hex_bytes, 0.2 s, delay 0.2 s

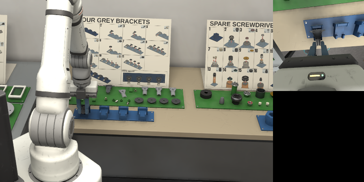R -183 978 1450, 0 100 0, 100 0 -3, 16. Base. Camera 1024, 1 52 85, 100 -2 0

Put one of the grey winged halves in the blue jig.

8037FF837800800800E27800800800
